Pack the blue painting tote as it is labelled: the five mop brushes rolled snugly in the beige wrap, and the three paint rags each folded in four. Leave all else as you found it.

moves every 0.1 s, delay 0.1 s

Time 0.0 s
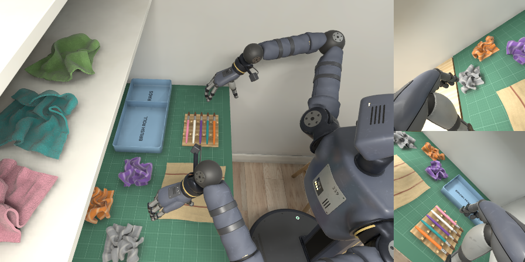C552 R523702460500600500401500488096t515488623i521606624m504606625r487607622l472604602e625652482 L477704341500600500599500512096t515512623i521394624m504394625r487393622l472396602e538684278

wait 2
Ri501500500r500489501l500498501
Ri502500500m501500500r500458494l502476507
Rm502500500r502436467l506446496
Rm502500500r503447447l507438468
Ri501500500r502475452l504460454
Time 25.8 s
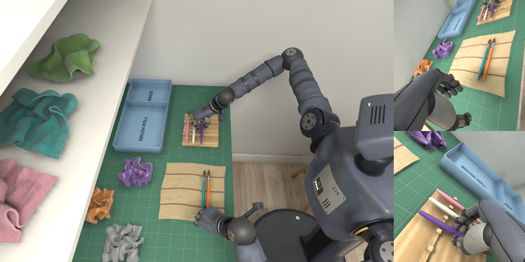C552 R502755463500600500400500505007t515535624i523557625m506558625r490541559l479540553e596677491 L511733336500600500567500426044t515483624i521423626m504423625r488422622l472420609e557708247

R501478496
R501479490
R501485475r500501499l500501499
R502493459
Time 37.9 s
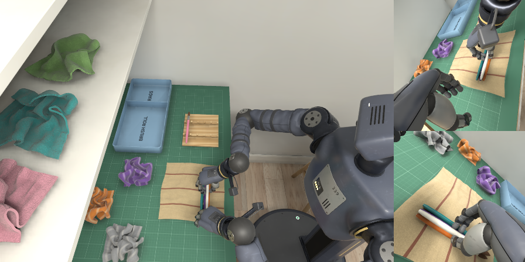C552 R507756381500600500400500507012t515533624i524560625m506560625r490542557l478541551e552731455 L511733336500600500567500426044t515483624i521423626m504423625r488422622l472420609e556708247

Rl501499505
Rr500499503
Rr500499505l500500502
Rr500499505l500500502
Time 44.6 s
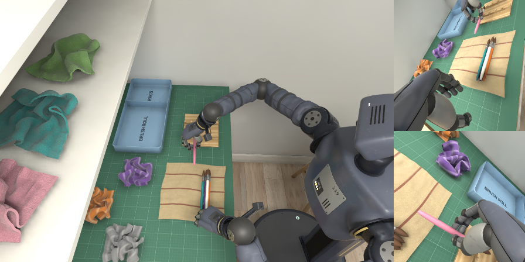C552 R494745425518598499402518505007t515536624i524557625m507558625r490543556l478542551e567710479 L511733336500600500567500426044t515483624i521423626m504423625r488422622l472420609e556708247

R510500452500501493500
R510500452499501493500
R509500452499500493500
R510501452499500493500t502509497e471502468
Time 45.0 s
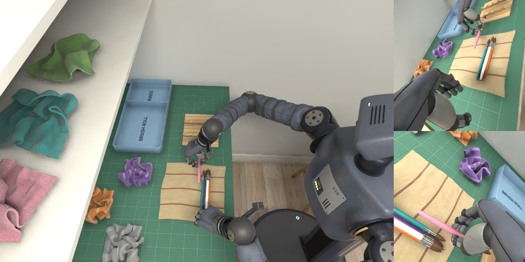C552 R499745404528596498404528506007t515536624i524557625m507558625r490543556l478542551e554718466 L511733336500600500567500426044t515483624i521423626m504423625r488422622l472420609e556708247

R509503455500500494500e473491474
R508507461500500495500e478490478
R506512473499500496500e488498484
R503518488
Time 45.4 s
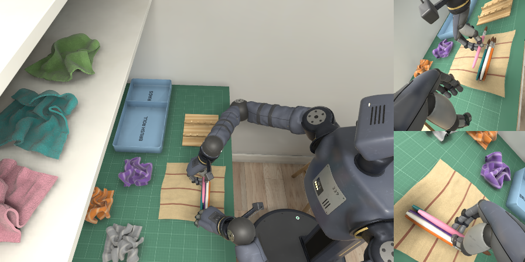C552 R503747384536593498407536506007t515536624i524557625m507558625r490543556l478542551e542716454 L511733336500600500567500426044t515483624i521423626m504423625r488422622l472420609e556708247

R501518497
R500514501
R500508501
R500503500
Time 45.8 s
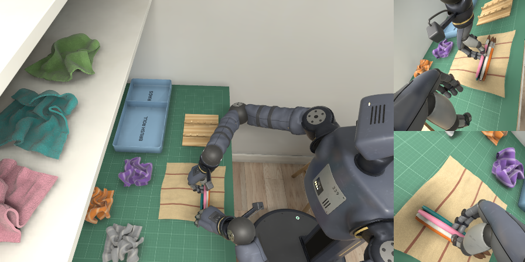C552 R504754381538592497408538506007t515536624i524557625m507558625r490543556l478542551e542719452 L511733336500600500567500426044t515483624i521423626m504423625r488422622l472420609e557708247

hold
hold
Rt501504499i499497499m500498499
Rt500499500i500499500m500499500
Rt500498500i500502500m500502500
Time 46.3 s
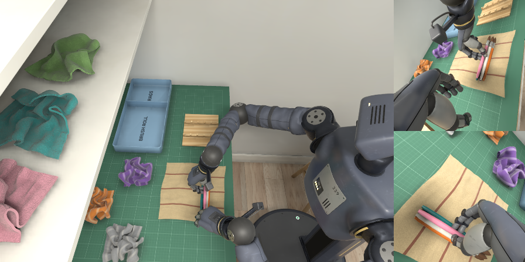C552 R504754381538593497408538506007t515536624i524557625m507558625r490543556l478542551e543719452 L511733336500600500567500426044t515483624i521423626m504423625r488422622l472420609e557708247

Rt500498500i500503500m500503500
Rt500498500
Rt500499500i500503500m500503500
Ri500502500r500499501l500499501
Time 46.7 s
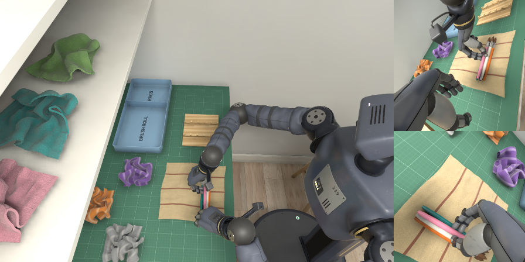C552 R504754381538593497408538506012t515533624i524560625m507560625r490543556l478542551e543719452 L511733336500600500567500426044t515483624i521423626m504423625r488422622l472420609e557708247

Ri500502500
Rt500499500r500499504l500499504
Rr500499503
Rr500499507l501498504
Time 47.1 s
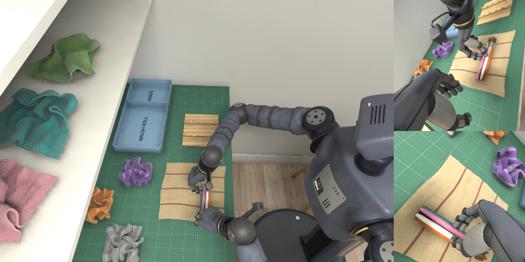C552 R504754381538593497408538506014t515533624i524562625m507562625r490542557l478541552e543719452 L511733336500600500567500426044t515483624i521423626m504423625r488422622l472420609e557708247

Rt500499501r500499505l501499504
Rt500499501r500499504l501499504
R499497500m500501500r500500502l501499502
R497492500r500500502l500500502
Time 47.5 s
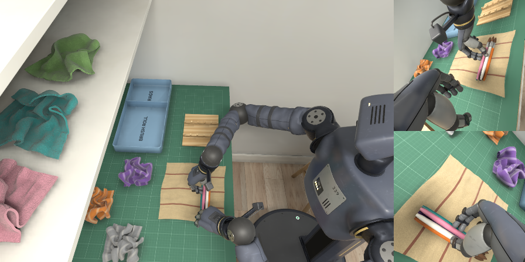C552 R504754381538593497408538506016t515531624i524562625m507562625r490540564l479539558e543719452 L511733336500600500567500426044t515483624i521423626m504423625r488422622l472420609e557708247

R498488502t500498500i500502500m500502501
R500485506
R503483510t500496500i500504500m500503500
R506482513e502487512
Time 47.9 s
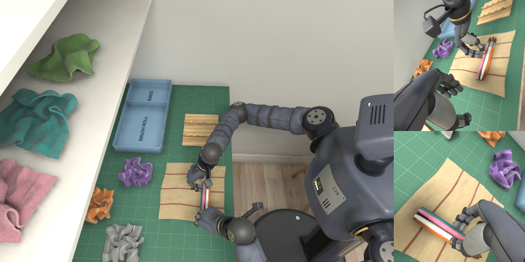C552 R503750382538593497408538506019t515530625i524564625m507564625r490540566l478539559e542717453 L511733336500600500567500426044t515483624i521423626m504423625r488422622l472420609e557708247

R506485511t500498500i500502500e502486511
hold
R501498501501500500500
hold
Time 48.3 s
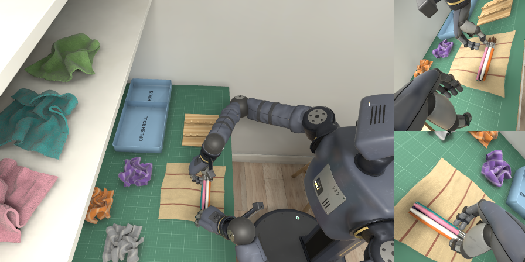C552 R505744386538593497408538506024t515527624i524566625m507566625r490540566l478539560e543713457 L511733336500600500567500426044t515483624i521423626m504423625r488422622l472420609e557708247

hold
Lt500501500i500498500
Lt500507501i501491501m500495501r500506498l500502500
Lt500517501i502481501m501486501r500522488l503516497
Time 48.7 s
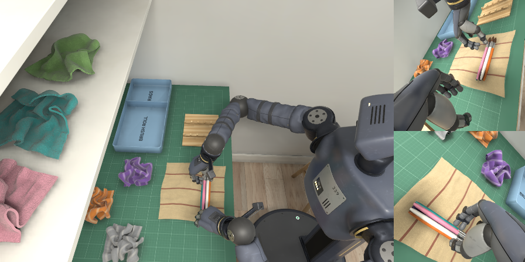C552 R505744386538593498408538506024t515527624i524566625m507566625r490540566l478539560e543713457 L511733336500600500567500426045t515483624i521423626m504423625r488423622l472420609e557708247

Lt500525500i502478500m502476501r501534468l506536482
Lt500523497i502480497m502476499r502530453l507538460
Lt500514497r502516461l505523456
Lr501504479l502506471
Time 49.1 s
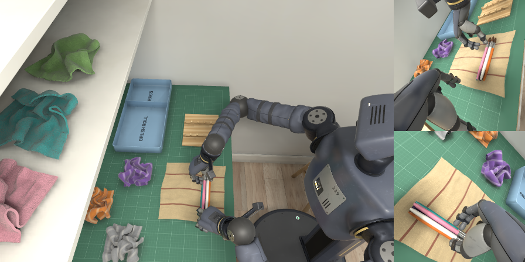C552 R505744386538593498408538506024t515527624i524566625m507566625r490540566l478539560e543713457 L511733336500600500567500426095t515508624i523398626m506398626r489459582l479460582e557708247

Ll500499487
Lt500501500m500499500r500500498
Lr500500498l500499497
Lt500498501i500498499m500502500r500500498
R502500502499495501500 L501501502500503500500r500500498l500500499
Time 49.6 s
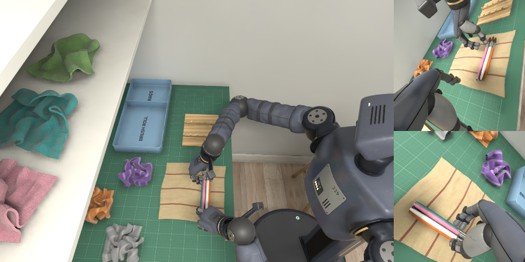C552 R505744386538593498408538506024t515527624i524566625m507566625r490540566l478539560e543713457 L511733336500600500567500426096t515512623i523398626m506394625r490460569l479461561e557708247

R505500505498489502500m500501500 L503503503500506500500t500495502i500499500r500499498
R507500507497485503500 L504504504500507500500t500494502r500499498
R507500507497484503500t500499500 L504505505500507500500t500488502i501500500m500504500r500500497l500500499
R507501507497485503500 L503505505500508500500t500497500i501502499m500505500r500500499l500501500
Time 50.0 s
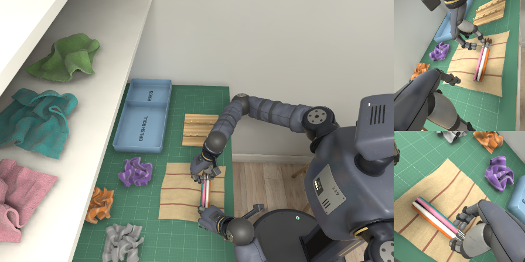C552 R507744388535594501407535492024t515527624i524567625m507567625r490540566l478539560e546713461 L512734337500600500562500422095t515508624i523399626m506396625r490460567l479461560e557708247

R507501507497485503500 L503504504500508500500t500499499m500505500l500501500
R507500507497485503500 L504503504500508500500t500501499i500502499m500505500l500500501
R507499507497485503500i500501500 L504504504500508500500t500498500i500501500m500503500
R507500507497485503500 L503504505500507500500t500484501i499508501m500509500r500500498l500499498
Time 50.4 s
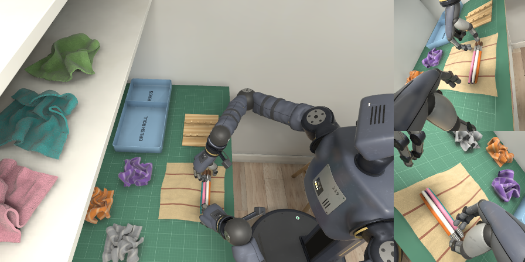C552 R510744391530595504410530470025t515527624i524567625m507567625r490540566l478539560e552712467 L513736339500600500552500415086t515503624i524402625m506402625r490460566l479461560e556710248

R507501507497485503500 L503504505500507500500t500496500i500506500m500505500r500500501l501500500
R506500508497485503500 L504504505500508500500t500498499m500505500r500500501
R507500507497485503500t500499500m500501500 L504505504500508500500t500501499i500503500m500504500r500500501l500500501
R507500507497485503500 L504505504500508500500t500498500m500503500
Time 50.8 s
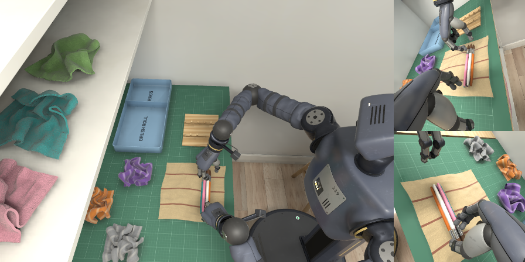C552 R512745395524597506418524448025t515527624i524567625m507567625r490540566l478539560e558710473 L514737341500600500542500409072t515496625i524408625m506408625r490460566l479461559e556711249

R507501507497485503500 L503504504500507500500t501485500i500508500m500508499r500500497l500500498
R506500508497485503500 L503504504500507500500t500496500i500504500m500504500r499500500l501500500
R507500508497485503500i500501500 L503504504500508500500t500497500i500504500m500505500r500500501
R507500507497484503500 L504504505500508500500t500499500r500500501l500500501
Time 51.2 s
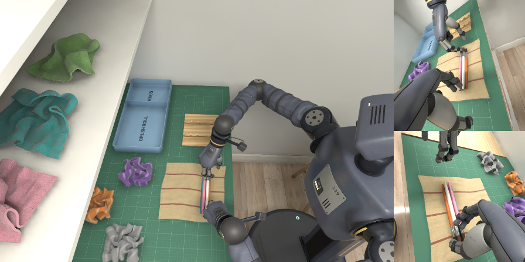C552 R515745398518598507431518430027t515526624i524567625m507568625r490540566l478539560e565708478 L516739343500600500532500405057t516487625i524414626m506415625r490460565l479461559e555712251

R507501507497484503500 L504504505500508500500t500490499i500505500m500505500r500500498l500500499
R506501508497485503500 L503504504500507500500t500497500r500499500l500500501
R507500508497485503500t500499500m500501500 L503504504500507499500t500497500i500504500m501505500r500500501l501500500
R507500507497485503500 L503504504500508500500i500505500l500500501
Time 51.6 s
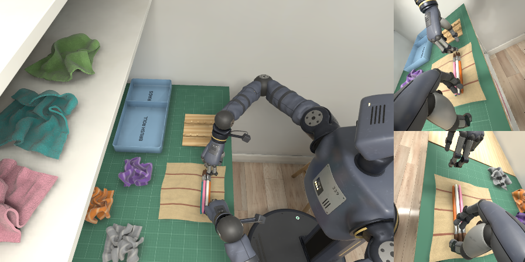C552 R518745401512599506448512415027t515526624i524568625m507568625r490540566l478539560e570705482 L517741345500600500520500402049t515483624i524418626m506420625r490460565l479461559e554713253

R507501507497485503500 L503504504501508500500t500492499m500503500r500500499l500500499
R506501507497485502500 L503505504500507500500t499500500i500502500r500500499l500500499
R506501507498485503500i500501500 L503505504500507500500t500497500i500503500m500502500l501500500
R506502506497485503500 L503505504500508500500t501487498i499509499m500508499r500500499l500500499
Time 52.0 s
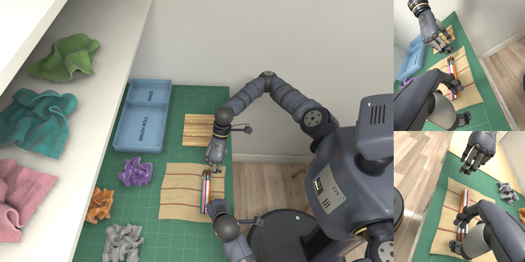C552 R520745404506600504469506405028t515525624i524568625m507569625r490540566l478539560e575702484 L519743347500600500509500400042t515480624i524423626m506423625r490460565l479461559e554714255

R505503506497485503500 L503505504500508500500t500496500i500506500m500505500r500500501l500500501
R505505506498487502500 L503506505500506500500t500498500i500505500m500504500
R505507506498490502500 L504509505500505500500t500497500i500503500m500502500r500499500l501500500
R505511505499494501500 L504514506t500501501i500501500m500501501r500500501l501500500
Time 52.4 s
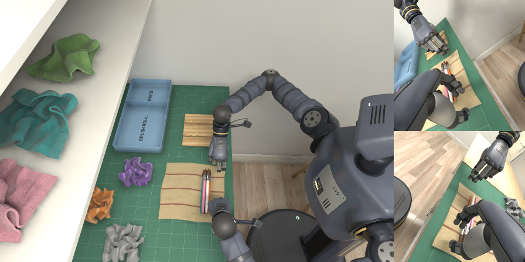C552 R523747407501600501490501401029t515525624i524569625m507569625r490540566l478539560e577701486 L520746349500600500498500400031t515475624i523429625m506429625r490460566l478461560e553715257

R505516503 L504518507t500497500i500503500m500502500r500500499e501507503
R504519502 L503520507t499503500i501500500m500501500r500500501e501507503
R503519501 L503519507
R502513500 L502513504i500499500
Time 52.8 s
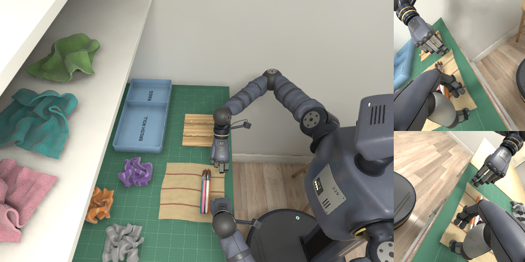C552 R524753408500600500495500400029t515525624i524569625m507569625r490540566l478539560e579701486 L522753352500600500495500400027t515474624i523432625m506431625r490460566l479461559e553718258

Lt500501500
hold
hold
R499502500 L500503501
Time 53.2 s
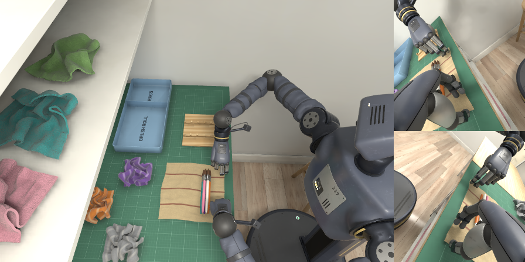C552 R525756408500600500495500400029t515525624i524569625m507569625r490540566l478539560e580702486 L522756353500600500495500400030t515476624i523431625m506431625r490459566l479461560e553720259

R499505501 L499505501
R499507501 L499506501
R499506500 L499506500
hold
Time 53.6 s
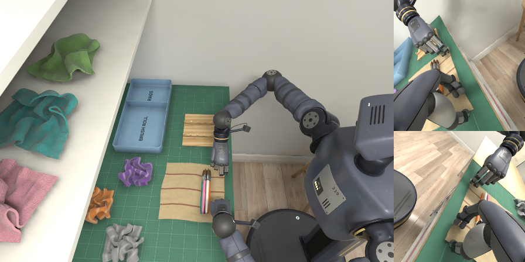C552 R525758408500600500495500400029t515525624i524569625m507569625r490540566l478539560e580703486 L522758353500600500495500400030t515476624i523431625m506431625r490459566l479461560e554721260

R500501500
hold
R500500500 L500500500
hold
R500501500 L500501500
R500502500 L500502500
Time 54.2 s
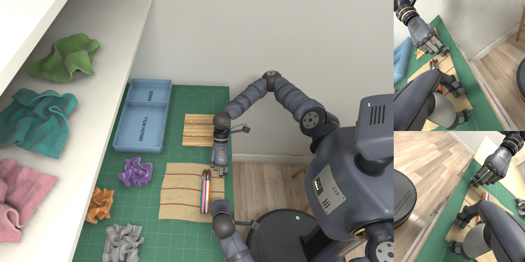C552 R524759408500600500495500400029t515525624i524569625m507569625r490540566l478539560e579703486 L522759353500600500495500400030t515476624i523431625m506431625r490459566l479461560e554721260

L500502500
hold
hold
R500501500 L500501500
L500502500
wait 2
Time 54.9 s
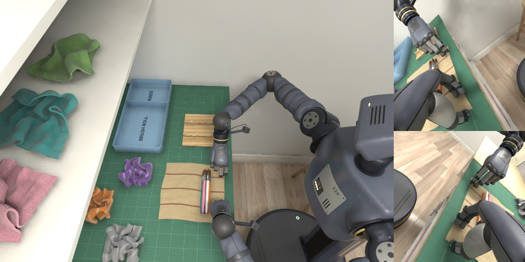C552 R524760408500600500495500400029t515525624i524569625m507569625r490540566l478539560e579703486 L522760353500600500495500400030t515476624i523431625m506431625r490459566l479461560e554722260

R500501499t501503500i500499500m499499500 L500501501t500498500i500501500
R500501498t501511498i499496499m499496499r500500499l501500499e498497500 L500501502t501492499i500504499m500503499r500500498l500500499
R500501497t502519495i499492498m499492497r500500497l501500497 L500501502t500496500i500504500m500504500r500501500l499500500
R500501497t502521494i499490498m500490497 L500501502t500497500i500504500l499500500
R500501497r500500497 L500501502t500498501m500503501r500500501l500500501
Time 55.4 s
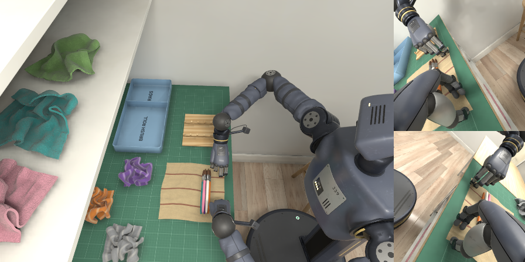C552 R524760408500600500495500400016t515534623i523565624m506565624r490540565l479539559e579703486 L522760354500600500495500400022t515471624i523434625m506433624r490460565l479461559e554722260

R500500498t501509497i500494499m500495499r500500497l501500498 L500501502i500504500m500504500
R500500498t500505499i500495499m500496500l501500498 L500501502t500497500i500504500m500504500l501500500
R499500497t500504499i500495499m500496500r500500497l500500498 L501501503t500494500i500504500m500505500
R499500497t500504499i499495499m500496499r500500497l500500498 L501501503i500505500m500504500
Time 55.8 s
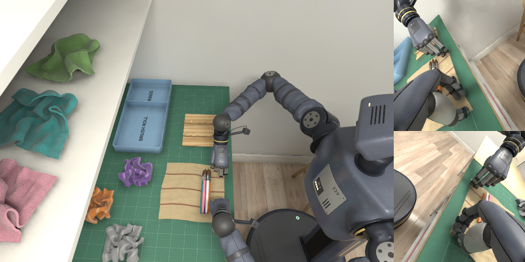C552 R524760407500600500495500400000t517548619i523558623m506557622r490540561l479539555e578703486 L522760355500600500496500400019t515471625i524438625m506438625r490460566l479461560e553722261

R500500498t500505498i499494499m500496499l500500498 L500501503t500494499i500505500m500504500
R500500498t501506498m500496499r500501497l500501498 L500501503t500492499i500505500m500505500
R500500498t501507497i499494498l500501498 L501501503t500492499i500505500
R500500498t499492505i501500502m500501503r499500508l500499507 L501501502i500505500m500505500
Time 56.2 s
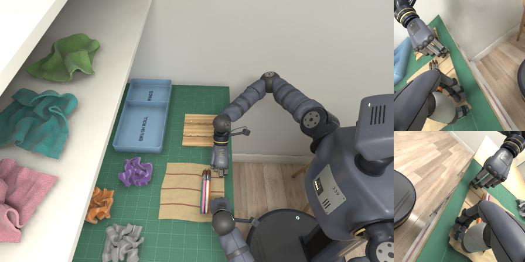C552 R524760406500600500495500400000t516548619i523556624m506554622r491540558l479540553e578704485 L522760356500600500495500400008t515466625i524443625m506443625r490460566l479461560e553722262

Rt499493505m500500503l500499507 Lt500495500i500505500m500505500
Ri501499501m500499502 Lt500494500i500505500m500505500
Rt500501502i501497501m500496501 Li500505499m500506499
Rt500504500m500496500 Lt500492499i500506498m500501499
